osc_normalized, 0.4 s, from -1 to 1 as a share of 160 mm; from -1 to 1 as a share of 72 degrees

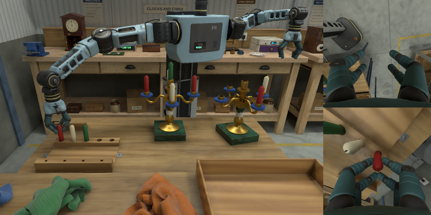R 119 -756 77, 0 0 -100, 16 -99 0, 13, tips 18 -13 130, 19 16 131, -19 6 127, -19 -5 127. L 261 470 312, 0 0 -100, 57 82 0, 52, tips 19 34 131, 19 -34 131, -19 -34 131, -19 34 131. Base. Camera 1092 -750 574, -81 41 -42, 45 89 1

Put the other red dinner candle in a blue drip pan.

[0.001, 0.001, 0.161, 0.000, 0.000, 0.000, 1.00, 0.000, -0.014, 0.008, 0.000, 0.025, 0.016, 0.000, 0.019, 0.014, 0.000, -0.024, 0.018, 0.000, 0.000, 0.000, 0.000, 0.000, 0.000, 0.07, 0.000, 0.000, 0.000, 0.000, 0.000, 0.000, 0.000, 0.000, 0.000, 0.000, 0.000, 0.000, 0.000, 0.000, 0.000]
